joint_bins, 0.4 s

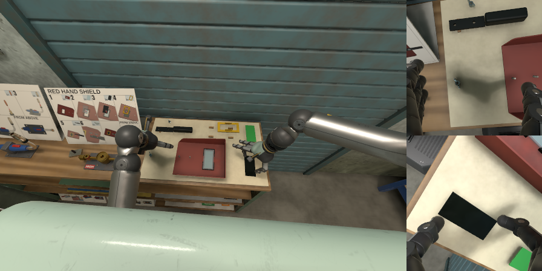R joints 64 51 -92 106 -61 -13 99, 437 -192 77, -1 24 -97, 77 62 15, 72, tips 0 -51 145, 23 102 129, 0 38 140, -23 103 129. L joints -13 0 1 130 1 -90 77, 464 249 154, 45 2 -89, -15 -98 -10, 126, tips 0 76 145, 23 -74 147, 0 -74 147, -23 -74 147. Torso joints 909. Base. Head 4 57. Camera 123 4 772, 54 4 -84, 8 -100 0

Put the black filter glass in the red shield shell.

132 123 120 130 123 115 86 107 128 136 120 128 128 128 128 125 125 128 128 128 128 128 128 128 128 128 128 255 128 128 128 128 128 128 128 128 128 128 128 128 128 128 128 128 128 128
